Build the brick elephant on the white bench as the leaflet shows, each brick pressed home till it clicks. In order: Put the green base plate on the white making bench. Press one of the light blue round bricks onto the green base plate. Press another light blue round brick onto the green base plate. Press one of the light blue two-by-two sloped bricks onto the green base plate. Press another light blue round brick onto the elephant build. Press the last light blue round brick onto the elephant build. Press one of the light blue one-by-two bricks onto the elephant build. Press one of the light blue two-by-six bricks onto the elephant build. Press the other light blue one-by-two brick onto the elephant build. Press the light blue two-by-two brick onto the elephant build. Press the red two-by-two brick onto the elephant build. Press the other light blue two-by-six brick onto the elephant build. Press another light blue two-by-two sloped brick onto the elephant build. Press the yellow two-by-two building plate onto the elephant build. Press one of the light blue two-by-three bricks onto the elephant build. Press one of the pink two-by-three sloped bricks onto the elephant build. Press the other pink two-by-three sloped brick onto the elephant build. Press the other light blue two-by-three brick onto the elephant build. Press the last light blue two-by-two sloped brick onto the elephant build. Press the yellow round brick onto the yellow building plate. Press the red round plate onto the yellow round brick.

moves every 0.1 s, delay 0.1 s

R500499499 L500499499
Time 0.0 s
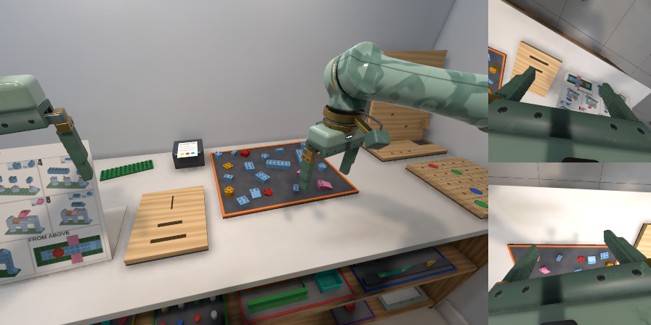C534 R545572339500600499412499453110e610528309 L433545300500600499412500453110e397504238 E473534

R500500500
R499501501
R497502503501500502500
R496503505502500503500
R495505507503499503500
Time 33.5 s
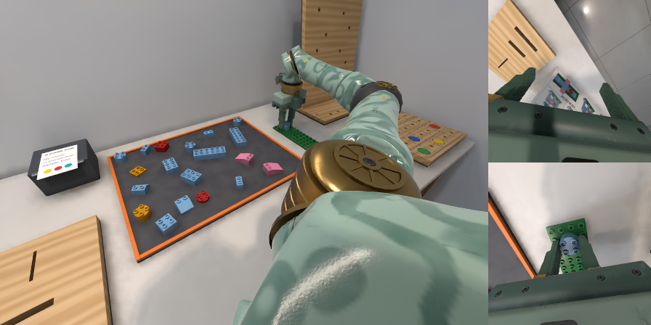C539 R537594418499600502583500556030e568544352 L415542226500600500472500404110e428496156 E427539

R502501500
hold
R501501500
hold
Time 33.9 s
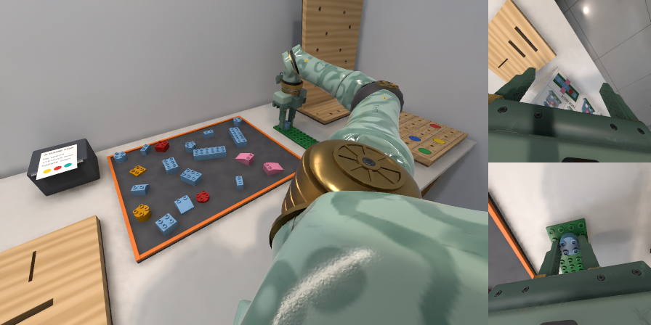C539 R538594418499600501583500556030e568544351 L415542226500600500472500404110e428496156 E427539

hold
R501501500500500500528
hold
R500500500
hold
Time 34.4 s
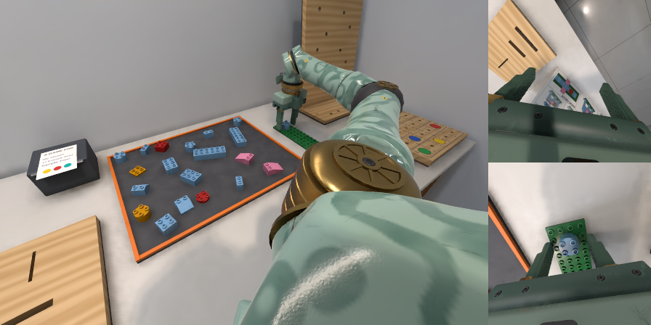C539 R538594418499600501583500556058e568544351 L415542226500600500472500404110e428496156 E427539

R500493500
R500482500
R492474501500502500500
R478472503499504500500
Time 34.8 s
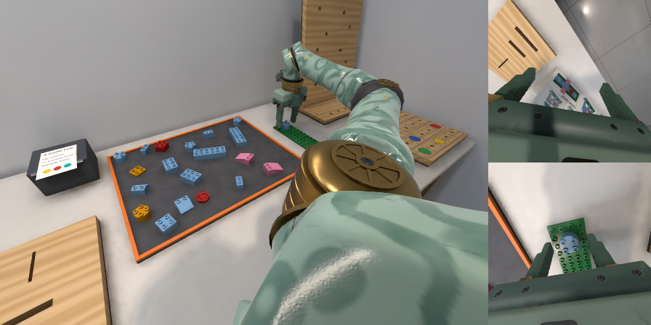C539 R537591418499600501583500556058e568543351 L415542226500600500472500404110e428496156 E427539

R464480505499505500500
R454491507500505499500
R450499508500505499500
R448502508500505500500
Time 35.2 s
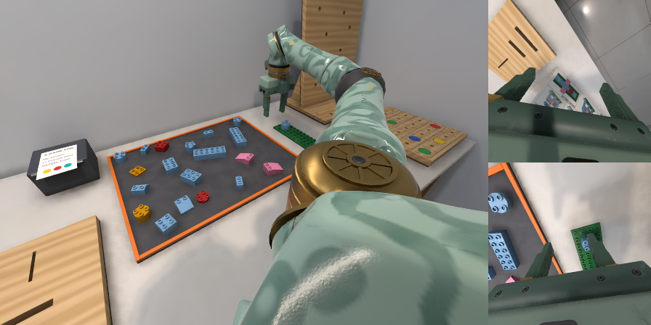C539 R523582420500600501587500550058e558539357 L415542226500600500472500404110e428496156 E427539

R450505507500504500500
R452508507500504500500
R461510506500504500500
R474512504500503500500
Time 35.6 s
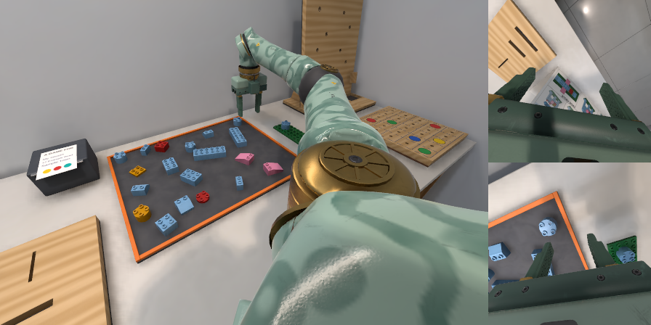C539 R501585423500600500590500544058e539540362 L415542226500600500472500404110e428496156 E427539

R488510502
R496504501
R500500500
hold
